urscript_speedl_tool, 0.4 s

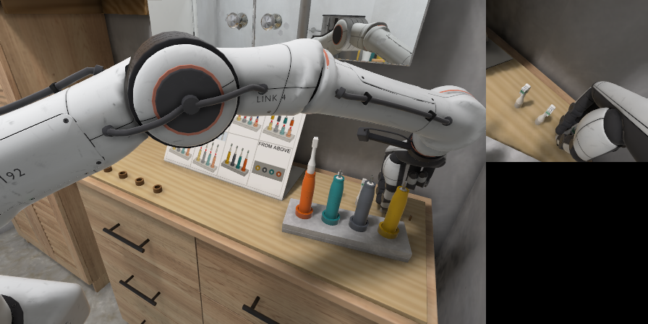R 358 403 539, 0 100 -1, 41 1 91, 0, tips 22 55 176, 33 72 178, 9 80 178, -14 58 85, -30 57 77. Camera 455, 1 49 87, 100 -2 0

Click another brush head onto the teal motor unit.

speedl(in_tool([0.001, -0.003, -0.101, -0.02, -0.02, 0.13]), a=5)
rq_move(255)
set_thumb([0.000, 0.000, 0.000])
set_index([0.000, 0.000, 0.000])
set_middle([0.000, 0.000, 0.000])
set_ring([-0.002, 0.004, -0.004])
set_little([0.000, 0.000, 0.000])
